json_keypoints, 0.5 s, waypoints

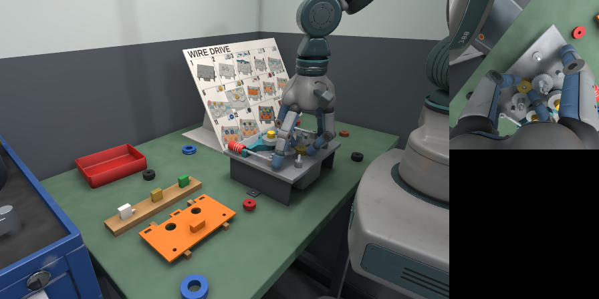R 315 -25 89, -1 0 -100, 99 -14 -1, 23, tips 0 -21 157, 97 0 156, 0 22 157, -97 0 155. Base. Camera 133 524 364, 52 -72 -45, -82 -58 -1
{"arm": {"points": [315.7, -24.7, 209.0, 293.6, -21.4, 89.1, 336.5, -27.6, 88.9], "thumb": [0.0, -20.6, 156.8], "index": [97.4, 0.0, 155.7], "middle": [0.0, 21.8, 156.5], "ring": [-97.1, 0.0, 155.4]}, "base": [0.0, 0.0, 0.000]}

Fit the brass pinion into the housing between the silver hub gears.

{"arm": {"points": [315.6, -24.9, 210.1, 289.1, -21.0, 90.2, 340.8, -28.5, 89.9], "thumb": [0.0, -25.8, 156.7], "index": [100.4, 0.0, 153.7], "middle": [0.0, 26.5, 157.3], "ring": [-100.1, 0.0, 153.4]}}
